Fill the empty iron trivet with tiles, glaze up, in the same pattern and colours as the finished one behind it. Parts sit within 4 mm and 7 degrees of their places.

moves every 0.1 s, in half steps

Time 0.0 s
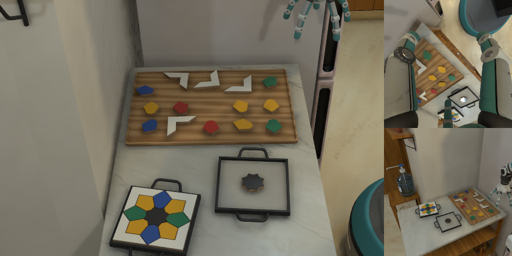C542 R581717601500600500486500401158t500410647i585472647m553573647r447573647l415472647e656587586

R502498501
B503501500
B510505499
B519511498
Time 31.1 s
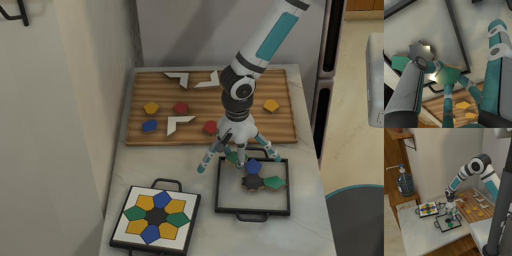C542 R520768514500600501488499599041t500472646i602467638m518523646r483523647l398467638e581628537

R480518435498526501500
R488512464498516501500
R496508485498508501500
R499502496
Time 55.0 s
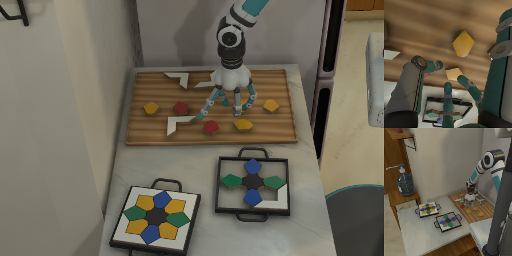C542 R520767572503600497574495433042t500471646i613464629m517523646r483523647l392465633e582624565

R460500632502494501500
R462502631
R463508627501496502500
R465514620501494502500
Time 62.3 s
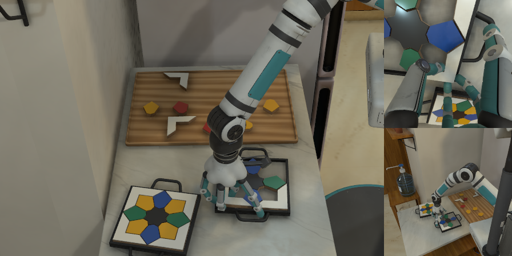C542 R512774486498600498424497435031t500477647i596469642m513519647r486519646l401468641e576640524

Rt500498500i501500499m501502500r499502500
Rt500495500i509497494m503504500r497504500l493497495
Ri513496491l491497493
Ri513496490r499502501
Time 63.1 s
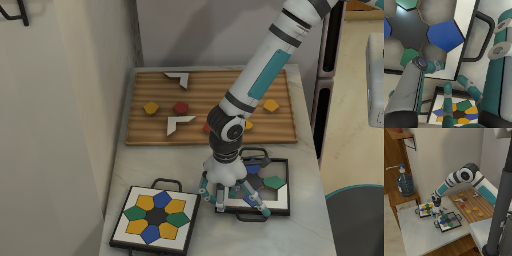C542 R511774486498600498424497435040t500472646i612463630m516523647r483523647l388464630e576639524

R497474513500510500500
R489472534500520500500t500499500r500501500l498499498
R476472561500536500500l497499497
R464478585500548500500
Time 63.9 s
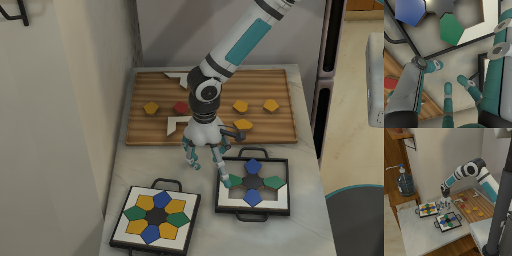C542 R498767517498600499401498487041t500471646i612463630m516523647r483523647l388463629e572636540

R449498622502558501500
R447500623501558502500
R449500620501558502500
R450504620502558501500
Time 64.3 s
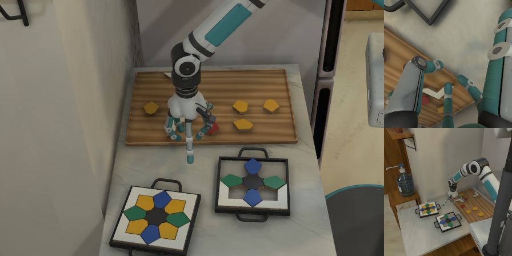C542 R486767543498600501405498530041t500471646i612463630m516523647r483523647l387463629e567640551

R451510615502558501500
R458516601501554502500
R466518580501546502500
R480516553501532502500
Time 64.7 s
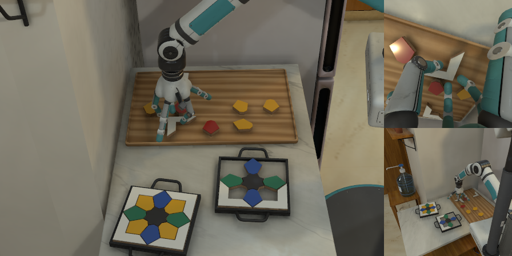C542 R477770564498600502423497564041t500471646i612463630m516523647r483523647l387463629e561648561

R491512527501518502500
R498506509
hold
R501498502
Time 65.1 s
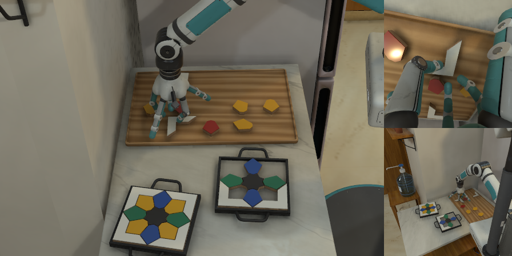C542 R475772568498600502429497570041t500471646i612463630m516523647r483523647l387463629e560650563

hold
hold
R502504501
R502512501
R502520501
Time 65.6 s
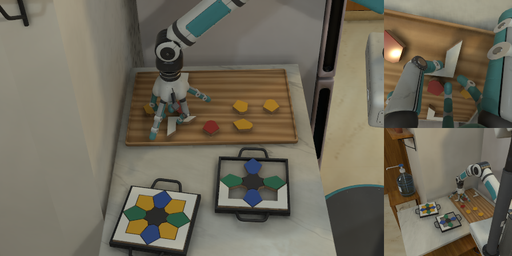C542 R475774568498600502429497570041t500471646i612463630m516523647r483524647l387463629e559651563

R502522501
R502516501
R502508501t500501500m499498500r501498500
Rt500505500m497496500r503495500
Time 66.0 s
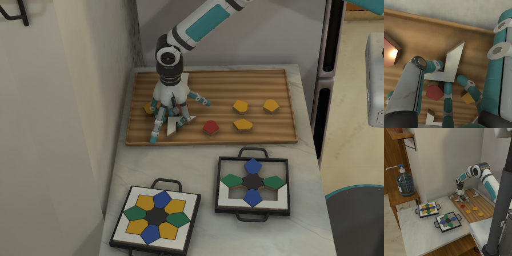C542 R475778568498600502429497570040t500472646i612463630m516522647r484523647l387463629e558653563

R502500501t500508500
Rt500505500m497496500r503495500
Rt500505500m497496500r503495500
Rt500501499m499499499r501498499
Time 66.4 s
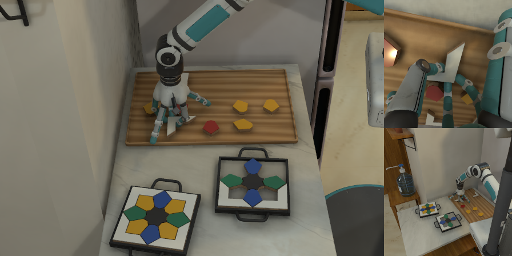C542 R475778568498600502429497570030t500477647i612463630m513519647r486518648l387463629e558653563

Rt500504498i498501502m498497498r503497498l503501503
Rt500505497i495502504r503497497l506502505
Rt500506498i494502506m497496498r503496498l506502505
R502488501i494502505l506502505
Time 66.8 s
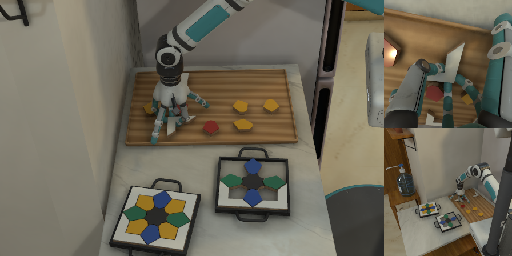C542 R475778568498600502429497570029t500478646i607465634m513518646r487518647l393465634e558653563

R502478499i494502505l506502505
R507466496500506500500i494502505l506502505
R518458491500514500500l506502504
R539456477500530500500i498501501l503501502
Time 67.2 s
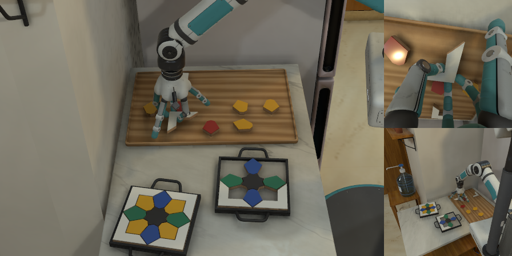C542 R478771566498600503434496575029t500478647i602467639m513518646r487518647l399467639e561648562

R564460461500544500500i501500499l502501501
R586472445498556501500l503501502
R604484435498564499500
R613492429498566499500
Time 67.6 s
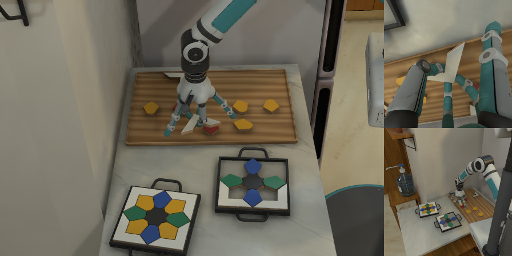C542 R497766554499600503471497596029t500478647i599468640m513518646r487518647l402468641e570635557

R613496429499566498500
R613498429499568498500
R615498428499568498500
R615498428499566498500
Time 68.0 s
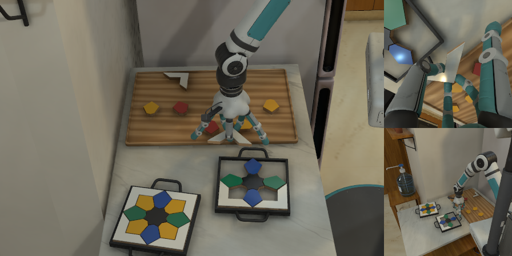C542 R521766538500600503520497598029t500478647i599468640m513518646r487518647l403468641e582625549

R613502429499566498500
R610508432499568498500
R604512435499566498500
R587516447500558500500
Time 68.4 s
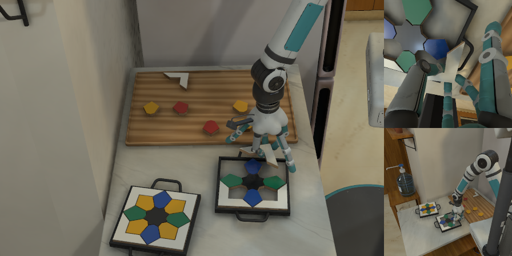C542 R543768524502600503563496578029t500478647i599468640m513518646r487518647l403468641e591619542

R564518461500546500500
R535514478499530498500
R516508491499514498500
R506504498
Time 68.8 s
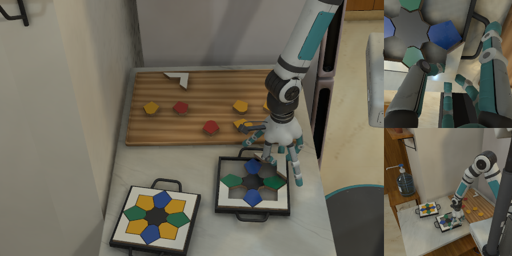C542 R550771519503600503576496565029t500478647i599468640m513518646r487518647l403468641e592619538

hold
hold
hold
R502498501496500501500
R503502503494502502500
